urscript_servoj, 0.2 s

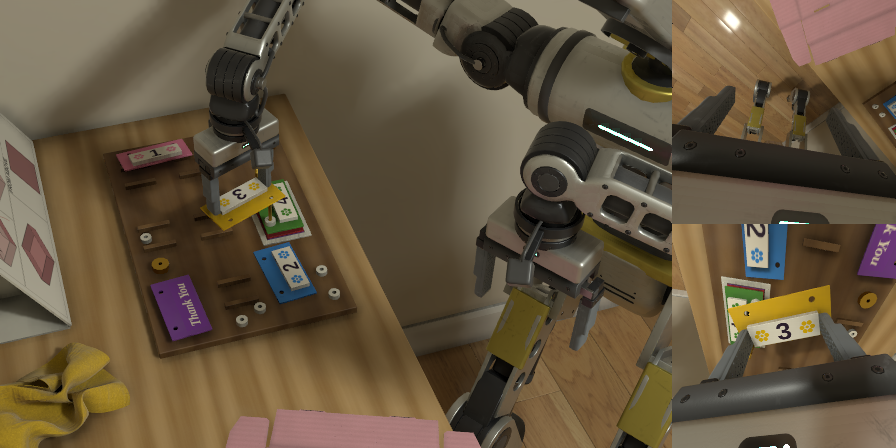R joints 4 105 -14 111 -81 78 -62, 330 -455 105, -3 -4 -100, 98 -18 -2, 79. L joints 112 22 -85 95 -68 101 -105, 401 49 268, 0 0 -100, 0 -100 0, 110. Torso joints 352. Base. Camera 1176 400 1159, -57 -46 -68, -63 77 1
servoj([0.0757, 1.8387, -0.2485, 1.9409, -1.4109, 1.3638, -1.0812]) # right
rq_move(71) # right
servoj([1.9549, 0.3888, -1.4817, 1.6496, -1.1907, 1.7676, -1.8247]) # left
rq_move(0) # left
set_torso([0.352])
set_base([0.000, 0.000, 0.0000])

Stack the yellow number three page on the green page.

servoj([0.1967, 1.9404, -0.4375, 2.0158, -1.3528, 1.2547, -0.6522]) # right
rq_move(82) # right
servoj([1.9549, 0.3887, -1.4821, 1.6508, -1.1916, 1.7667, -1.8241]) # left
set_base([0.000, 0.000, 0.0002])
